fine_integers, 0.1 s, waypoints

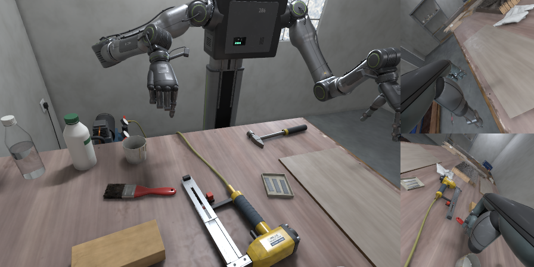R 553 -481 210, 12 0 -99, 99 -5 12, 0, tips 25 52 95, 20 57 148, 7 52 88, -12 48 79, -26 46 71. L 729 265 155, 0 0 -100, -100 0 0, 114, tips 18 13 147, 25 -124 148, 5 -125 149, -15 -125 145, -33 -123 122. Camera 1205 -597 571, -79 27 -56, 29 95 4
55262,-48080,20976,22074,21098,1317,0,2548,5238,9549,2043,5696,14822,744,5183,8843,-1176,4803,7911,-2637,4564,7144,72919,26540,15470,-22215,22204,50,11420,1790,1260,14701,2510,-12409,14842,472,-12450,14910,-1495,-12530,14465,-3344,-12296,12238

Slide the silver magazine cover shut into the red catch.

61624,-47442,12885,21666,19601,2754,0,2543,5229,9540,2056,5676,14824,730,5184,8888,-1162,4796,7875,-2636,4564,7135,72878,26520,15452,-22223,22207,22,11420,1790,1260,14701,2510,-12409,14842,472,-12450,14910,-1495,-12530,14465,-3344,-12296,12238
